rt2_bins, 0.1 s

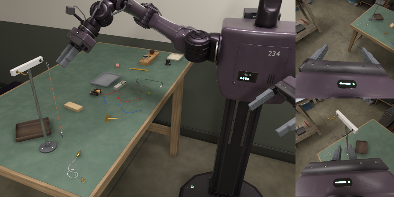R 342 -643 324, 60 -48 -64, -62 -78 0, 22. L 425 -5 272, 39 -72 -58, -88 -48 0, 110. Camera 1052 -153 658, -83 -23 -50, -27 96 0

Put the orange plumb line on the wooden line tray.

0 129 126 127 128 129 128 204 128 128 128 128 128 128 0
